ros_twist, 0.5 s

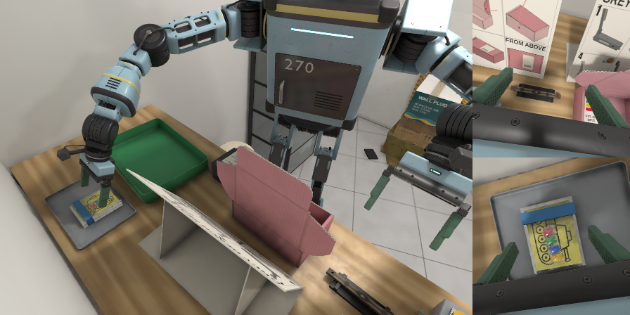R 631 -509 67, 39 -15 -91, -35 -94 1, 106. L 571 262 270, 65 -27 -71, -38 -92 0, 110. Base. Camera 971 96 704, -69 -29 -67, -39 92 0

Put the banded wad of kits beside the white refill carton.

right_twist: {linear: {x: 0.001, y: 0.003, z: -0.068}, angular: {x: 0.00, y: 0.00, z: 0.00}}
right_gripper: {position: 0.106}
left_twist: {linear: {x: 0.000, y: 0.000, z: 0.000}, angular: {x: 0.00, y: 0.00, z: 0.00}}
left_gripper: {position: 0.110}
cmd_vel: {linear: {x: 0.000, y: 0.000}, angular: {z: 0.000}}
